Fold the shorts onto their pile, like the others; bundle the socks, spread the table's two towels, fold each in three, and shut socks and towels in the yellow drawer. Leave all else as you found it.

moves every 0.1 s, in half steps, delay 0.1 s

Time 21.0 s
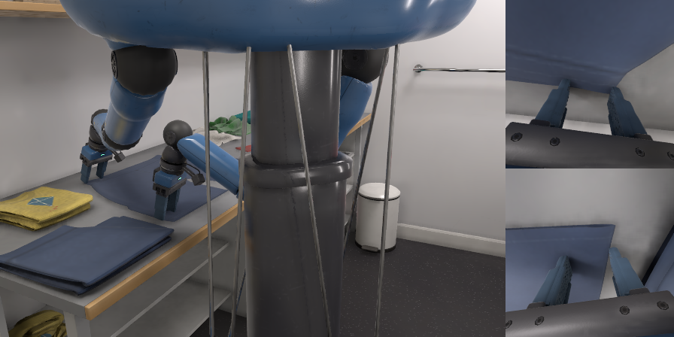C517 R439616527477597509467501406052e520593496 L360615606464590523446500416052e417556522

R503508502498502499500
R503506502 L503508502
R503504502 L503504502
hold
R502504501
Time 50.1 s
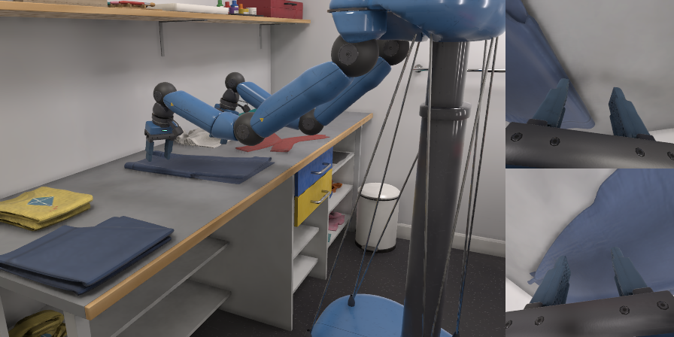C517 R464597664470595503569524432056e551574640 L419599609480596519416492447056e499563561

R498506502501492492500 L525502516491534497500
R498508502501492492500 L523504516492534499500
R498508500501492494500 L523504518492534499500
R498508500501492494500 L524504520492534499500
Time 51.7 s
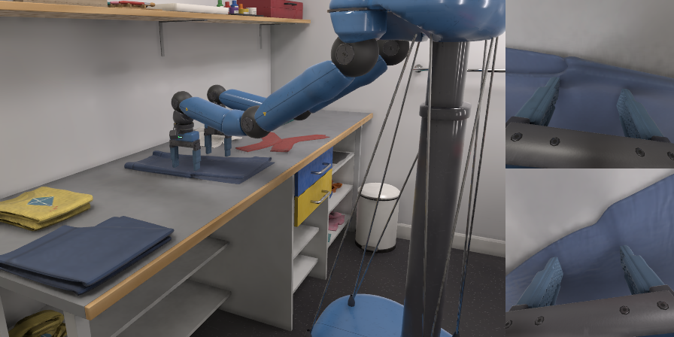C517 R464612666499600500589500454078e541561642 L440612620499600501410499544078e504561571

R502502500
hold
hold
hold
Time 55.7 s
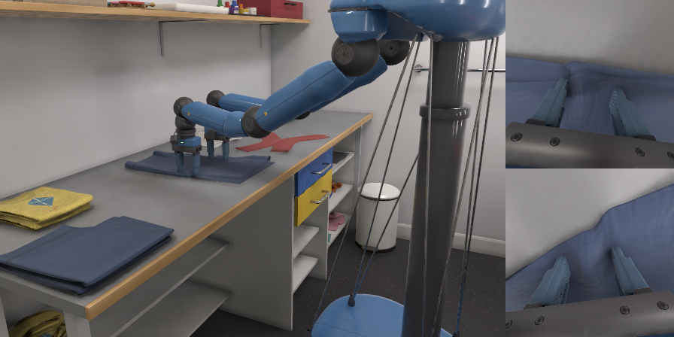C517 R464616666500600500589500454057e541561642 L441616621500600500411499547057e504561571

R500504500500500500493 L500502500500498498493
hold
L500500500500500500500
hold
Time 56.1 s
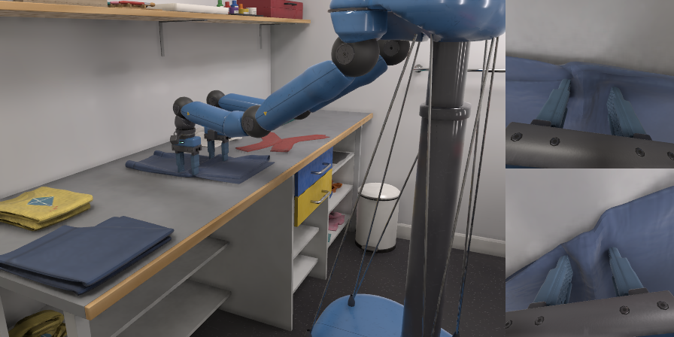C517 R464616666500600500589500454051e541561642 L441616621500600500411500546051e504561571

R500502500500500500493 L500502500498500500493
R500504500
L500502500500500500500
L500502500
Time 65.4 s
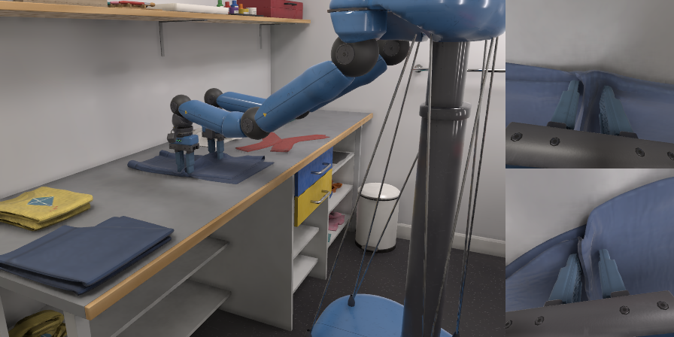C517 R462613662500600500589500454041e539560641 L439613618500600500411500546045e503562570

R500494500500500500535 L502494498500500500531
R500494500 L500494498
hold
hold
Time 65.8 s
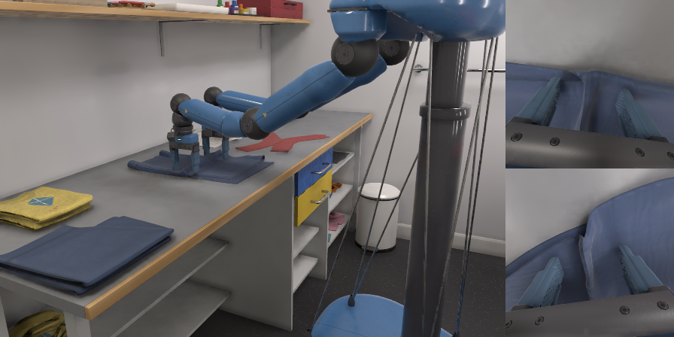C517 R462612662500600500589500454076e539559641 L439612618500600500411500546076e503562570

hold
R503500506500500498500 L500498498500500500497
R506500511500500498496 L499498496500500502492
R507498519498500498500 L499500494501500506500
R510500525497500496494 L497500492503500506493
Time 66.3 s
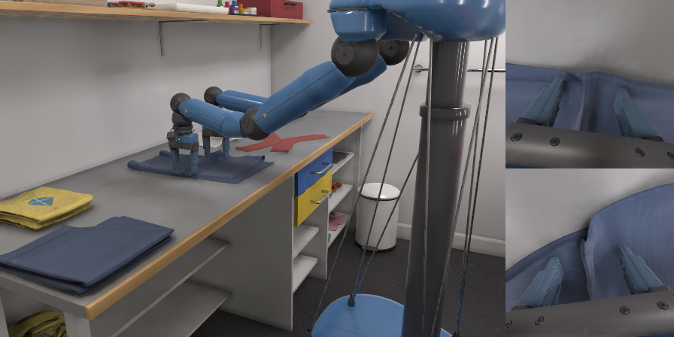C517 R463612664501600499589499454076e539559642 L439612617498600501411498546068e504563569

R511500529 L496500490503500506500
R509500527499500496500 L496500490503500506494
R509500527 L497500492503500506500
R509500527500500498500 L496502490503500506496
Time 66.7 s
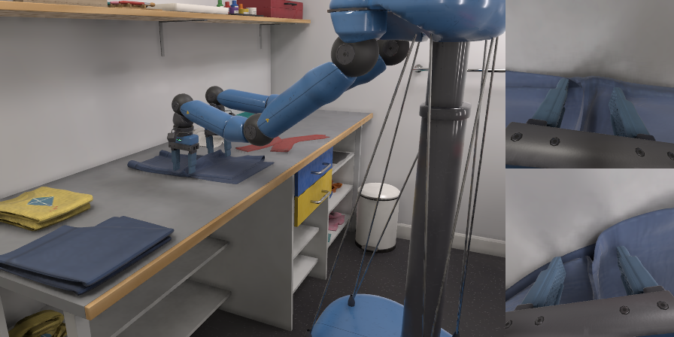C517 R465612671504600498589496454070e539556646 L438612615494600503411493546056e506567567

R509512517498500498500 L498506490
R503520506500500498497 L501512492
R496516490 L499512496
R488504480 L500508498
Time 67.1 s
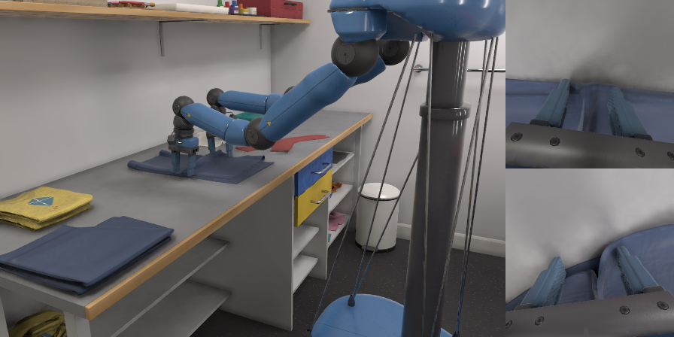C517 R466616672505600498589494454070e538555647 L438615613493600504412492546052e506569565

R488500480
R493498485 L500502500
R497500492
hold
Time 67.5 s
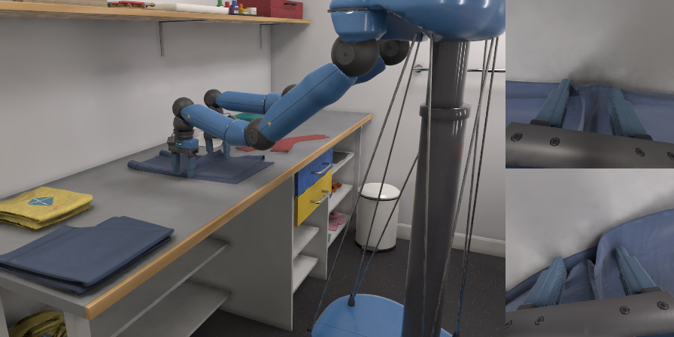C517 R464616669505600498589495454067e537554645 L438615613492600504412491546052e506569565

hold
hold
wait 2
R500504500 L500506500
R500508500 L500508500
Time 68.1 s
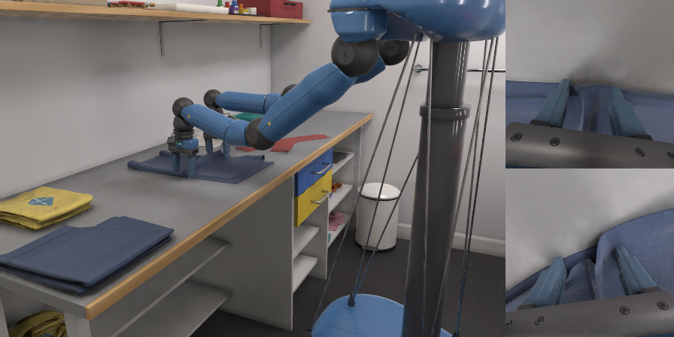C517 R464616669505600498589495454067e537553645 L438615613492600504412491546052e506569565

R500506498
L502506500
R500506500 L500506500
hold
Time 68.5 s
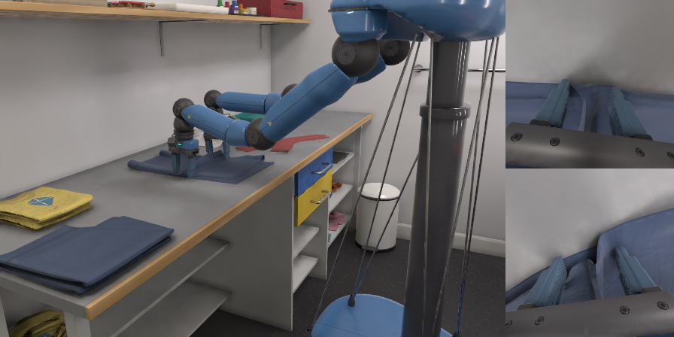C517 R464616669504600498588495454067e537553645 L438615613492600504412491546052e507569565

R502506500498500500492 L500506500500500500493
R504506497
R507506495500500498490 L500506500500500498490
R509506494
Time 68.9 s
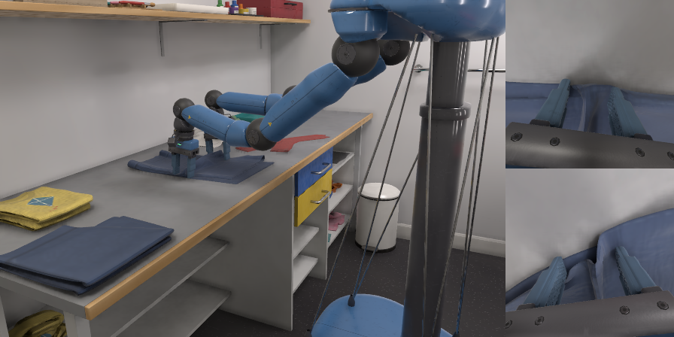C517 R464616668504600498588496454059e538555645 L438616613492600504411491546044e507569565

R509504494500498498490 L500504500500500500490
R509504494500498498490 L500502500
R510504496500500498490 L500502500500500500496
R510504496
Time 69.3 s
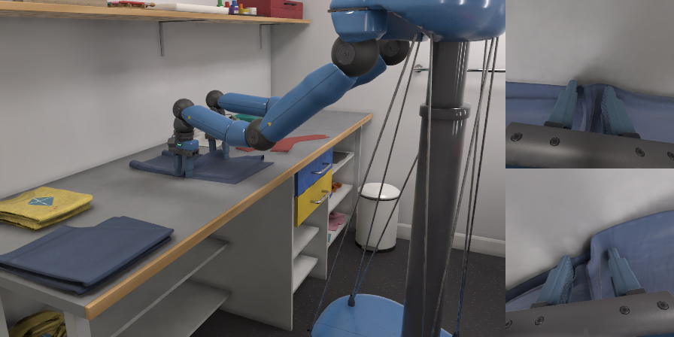C517 R466616668504600498589495454040e539558644 L438616613492600504411491546031e507569565

R510504496500500498492 L500502500500500500494
R509504494
R507504495500500500493 L498502500500500500494
R509504494
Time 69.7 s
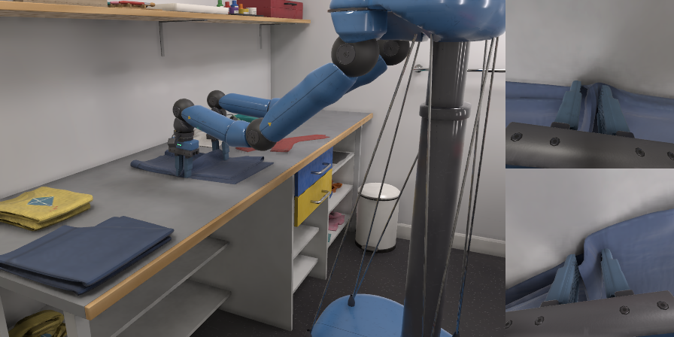C517 R467616667504600498589495454026e541561644 L438616613492600504411491546020e507569565

R510504496500500498493 L500502500500500500494
R510504496
R508504497500500500492 L502504500500500500494
R509504494
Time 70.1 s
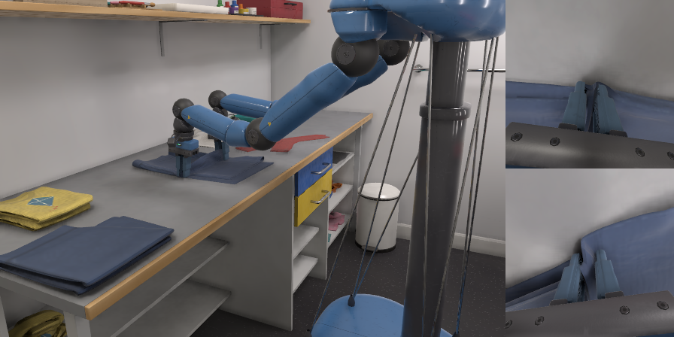C517 R469616666504600498589496454013e542563643 L438616613492600504411491546012e507569565

R509506494500500498495 L502504500500500500494
R509506494
R510506496
R508506497
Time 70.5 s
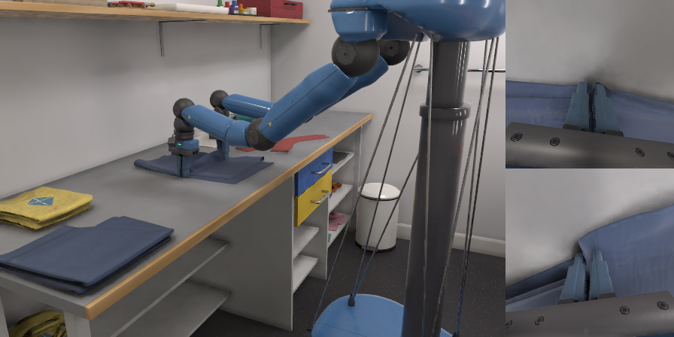C517 R470616665504600498589496454009e543565642 L438616613492600504411491546010e507569565

hold
L500506500498500498504
R504506499500500498495 L500506500500500498490
R504506499500500498495 L500504500500500500500
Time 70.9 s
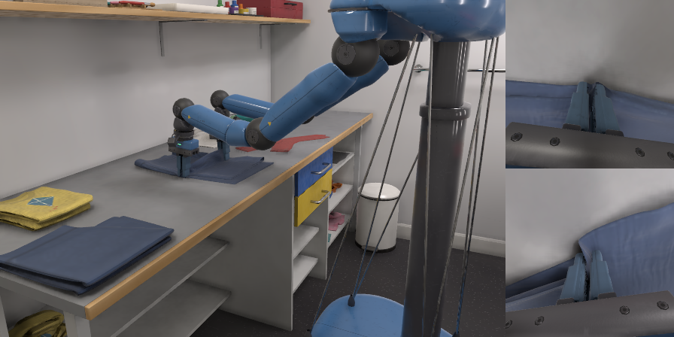C517 R470616665504600498589496454009e544565642 L438616614492600504411492546010e506569565

R504506499500500498495
hold
hold
hold
hold
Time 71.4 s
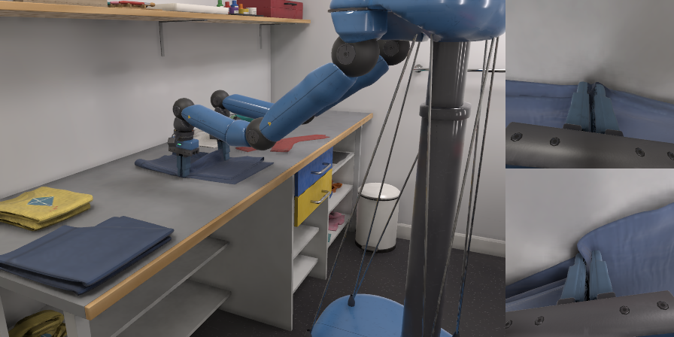C517 R470616665504600498589496454008e544565642 L438615614492600504411491546010e507569565

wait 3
R498498502500500502500 L502498500
R495490505503500504500 L504490499
R491478508506500509500 L508480499500500498500
R488466510506500513500 L510470498
R489462508507500515500 L508466499500500502500
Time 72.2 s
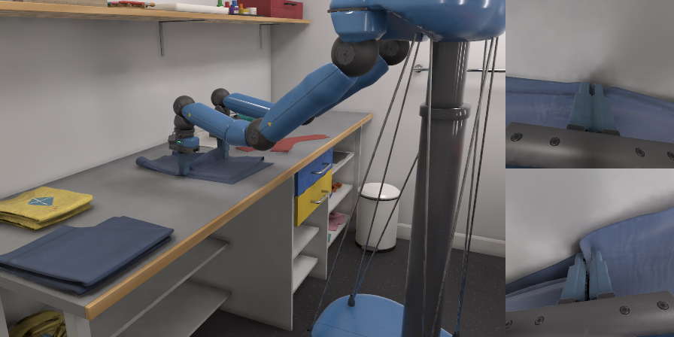C517 R469613666499600500589501454008e545567642 L439612613493600504411492546005e507569565

R493460505509500515500 L506464499501500506500
R496462503509500515500 L504464497504500510500
R498464502509500515500 L502462498509500515500
R498462500509500517500 L502462500509502517500
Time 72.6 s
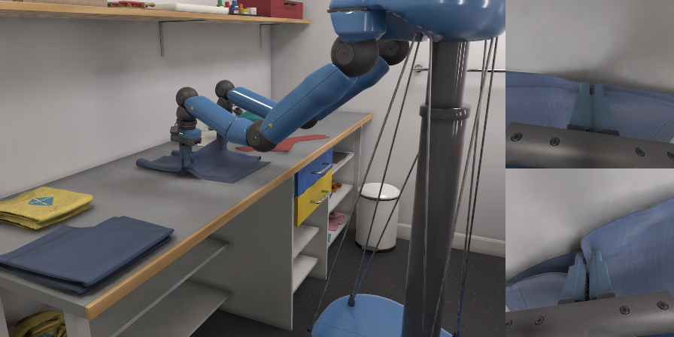C517 R467604667487599506588514454008e548571641 L440604613487599506412486545004e509572564

R500462500509500517500 L502462500507500515500
R500462500509500517500 L500462500507500515500
R502464500507500515500 L500464500509500517500
R504470497506500513500 L500472500506500513500
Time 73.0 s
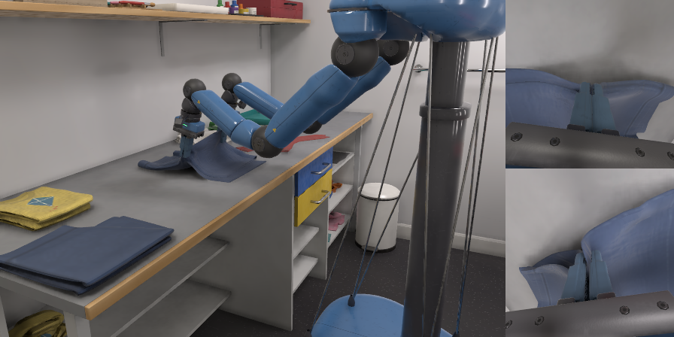C517 R467596667475596513585528456008e551574639 L440596613475596513415472544004e512576563

R504478497506500509500 L500478500504500510500
R502488500 L500488498
R502496500500500502500 L500496498
hold
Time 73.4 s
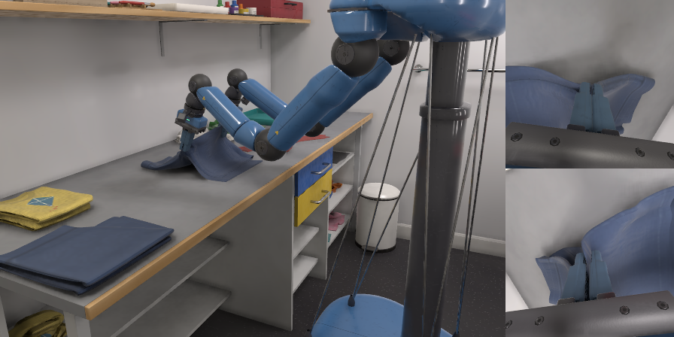C517 R468592667470594516583534457008e552576638 L440592613470594515416466543004e513576562

hold
R500498500
hold
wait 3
R500488502503500504500 L500488500503500506500
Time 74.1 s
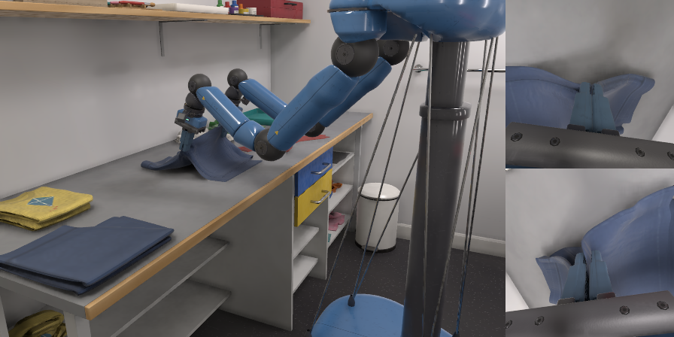C517 R468592667470594516583534456008e552576638 L440592613470594515416466543004e513576562

R498476502506500509500 L498476500506500509500
R498462500506500513500 L498464500506500513500
R498454500509500517500 L496454503507500517500
R498450502509500519500 L496450503509500519500
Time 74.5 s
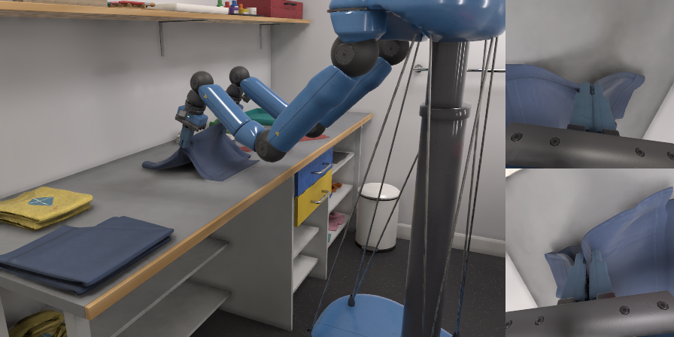C517 R467586667463591519581542458008e553577637 L439587613463591519419458542004e514577562

R496450503509500517500 L496450501509500519500
R494450503509500517500 L494450501509500517500
R494450503509500519500 L494450503509500517500
R496448503509500519500 L494448503509500519500
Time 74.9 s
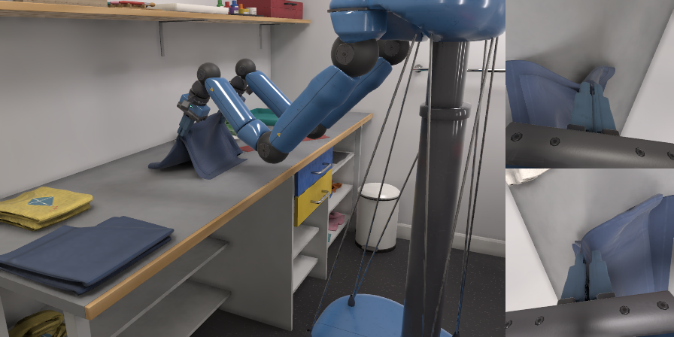C517 R466576668451584525574555461008e554578636 L438576614452584525426445539004e515578562

R496446503509500517500 L496446503507500519500
R494444503509500517500 L496444503507500517500
R492440503509500517500 L492442503509500515500
R491440506507500515500 L490440504509500515500
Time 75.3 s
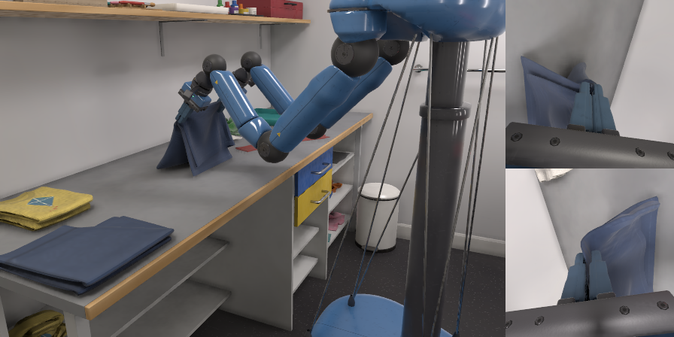C517 R465564668441575531567566466008e553577636 L437564615441575530433434535004e515577563

R489442506507500515500 L489440504507500515500
R489442506509500515500 L489442506507500517500
R491442506509500515500 L489444506509498517500
R493452505506500513500 L490452504506498513500
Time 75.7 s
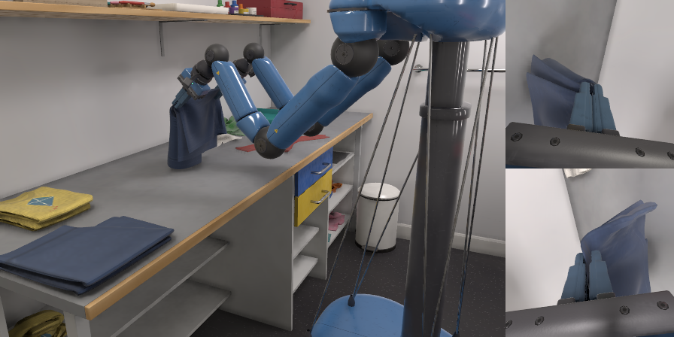C517 R462551670434566534559575470008e550574637 L434551616433566534441425531004e513574565

R494466503504500510500 L494466503504500510500
R496482503 L496482503
hold
hold
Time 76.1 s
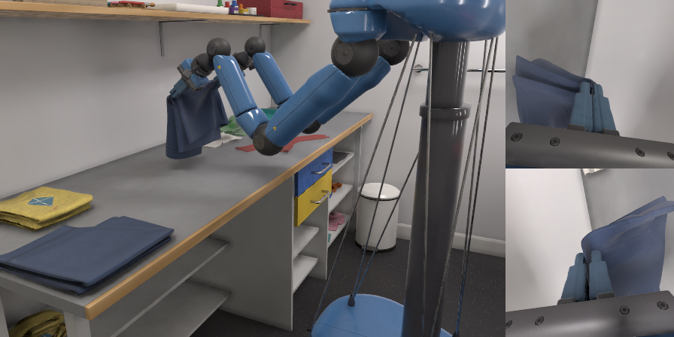C517 R461545670430562536555578471008e549573637 L433545617430562536445421529004e512573566

R502498500 L502498498
hold
hold
hold
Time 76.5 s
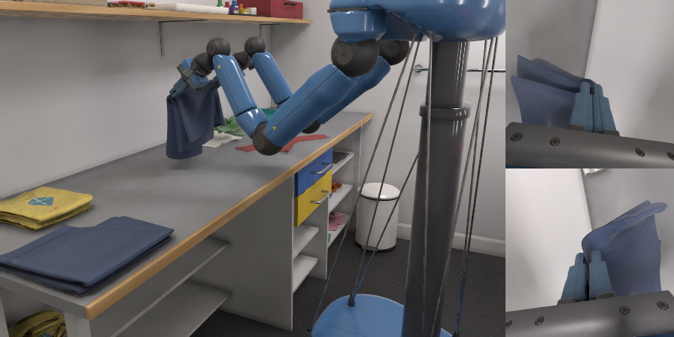C517 R461545670430562536555578471008e549572637 L433545617430562536445421529004e512573566

R504498499 L502498498
hold
R502498500
hold
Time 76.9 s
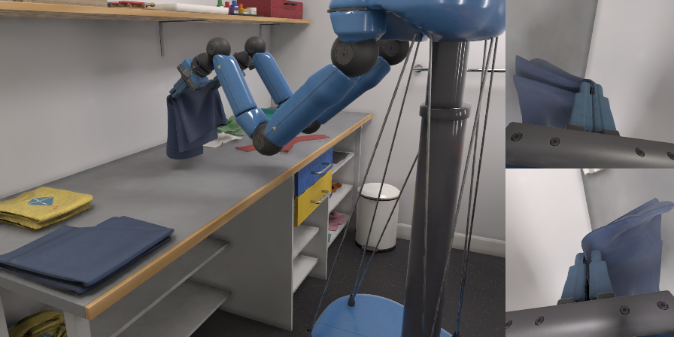C517 R461545670430562536555578471008e549573637 L433545617430562536445421529004e512573566

hold
hold
hold
hold
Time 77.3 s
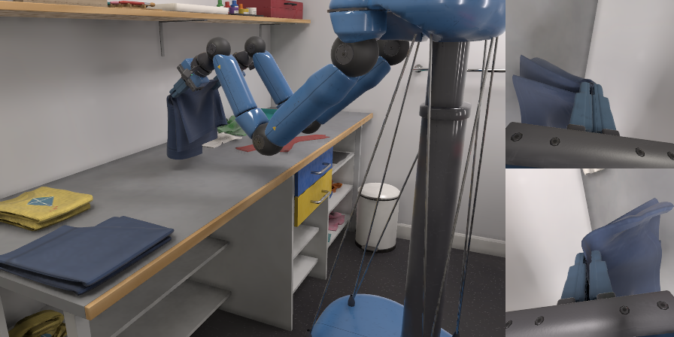C517 R461545670430562536555578471008e549573637 L433545617430562536445421529004e512573566

B500501500
B500504500
B500510500
R500498498502500502500 B499516500
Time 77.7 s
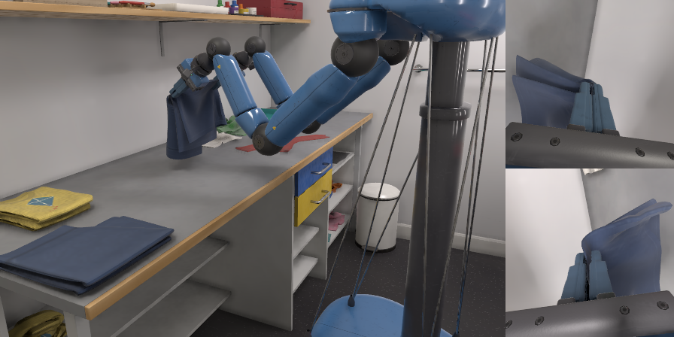C517 R461545670430562536555578471008e548573635 L433545616430562536445421529004e511573564

B499522500
B499527500
B499532500
B498536500
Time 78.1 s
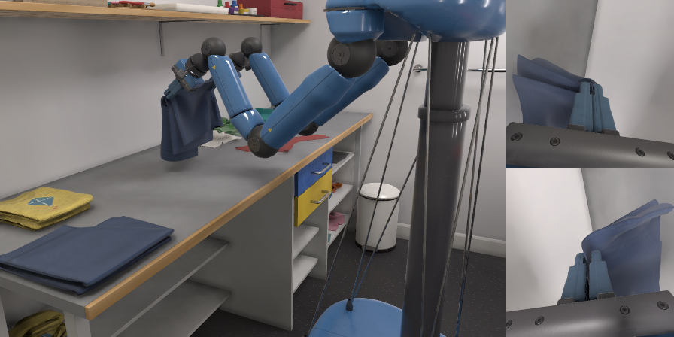C517 R456545660430561536555579472008e543573625 L428545606430562536445421529004e506573554

B498541500
B499546500
B499550500
B498553500
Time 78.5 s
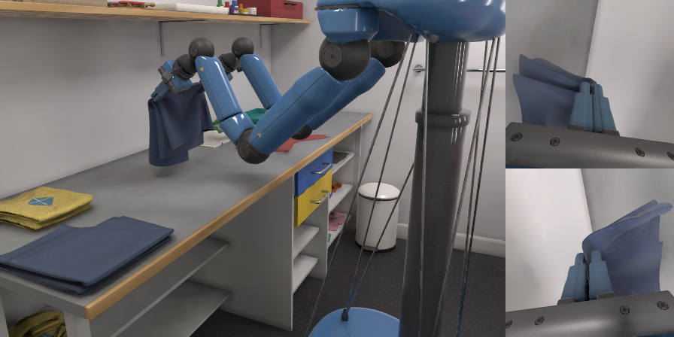C517 R448545643430561536555579472008e535573607 L420545589430562536445421529004e497573536

B497556500
B498560500
B498562500
B497564500
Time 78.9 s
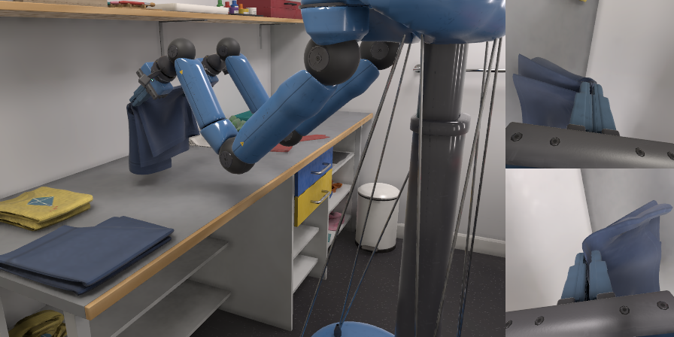C517 R437545620430561536555579472008e523573583 L409545566430562536445421529004e486573512

R500498498 B497565500
B498567500
B498567500
B497567500
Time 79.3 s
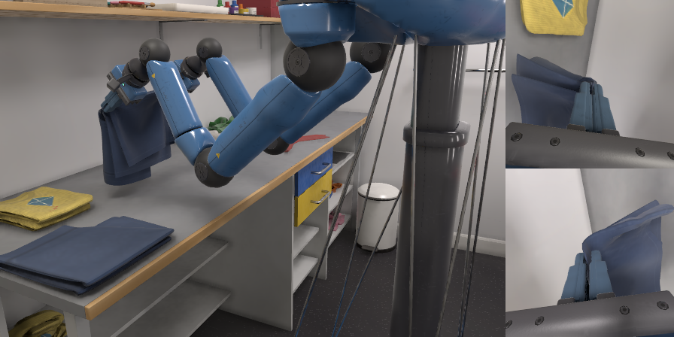C517 R425545593430561536555579472008e511573557 L397545540430562536445421529004e473573485

B497566500
B498565500
B498564500
B498562500
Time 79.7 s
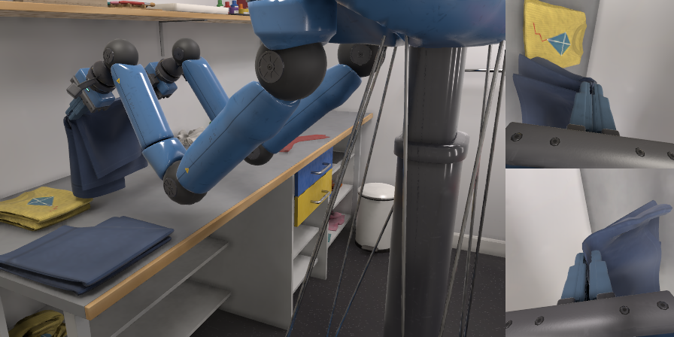C517 R412545567430561536555579472008e498573530 L384545513430562536445421529004e461573459

B498560500
B498557500
B497554500
B498550500
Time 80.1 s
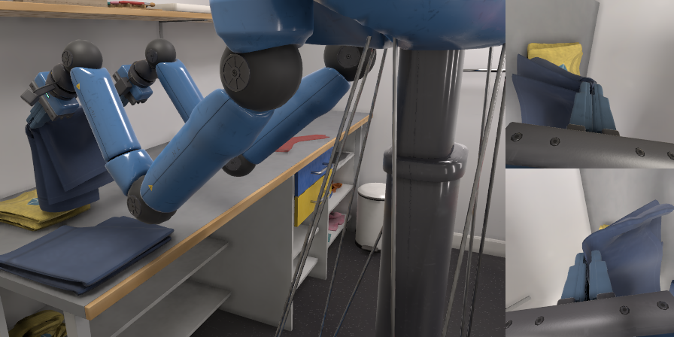C517 R400545543430562536555579472008e487573507 L373545489430562536445421529004e450573436

B498546500
B499541500
B499536500
B499532500
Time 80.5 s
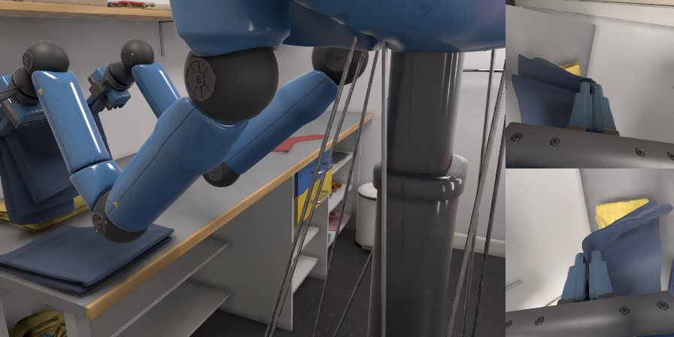C517 R392545525430561536555579472008e479573490 L364545471430562536445421529004e442573419

B499527500
B499521500
B499515500
B499510500
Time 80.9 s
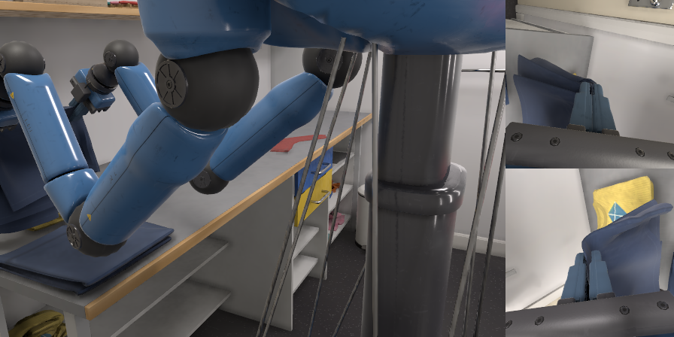C517 R387545515430561536555579472008e475573481 L360545461430562536445421529004e438573410

B500505500
hold
hold
hold
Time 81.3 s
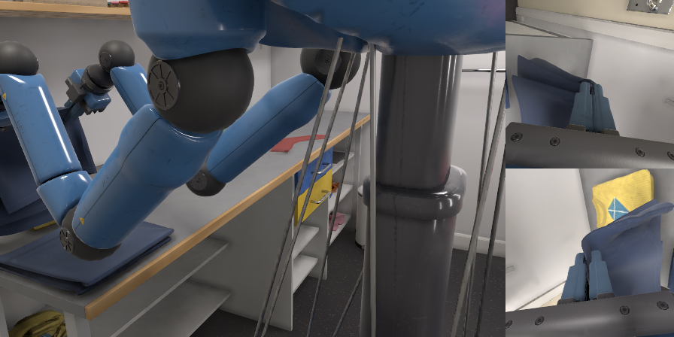C517 R387545514430561536555579472008e475573480 L359545460430562536445421529004e437573409

hold
hold
hold
hold
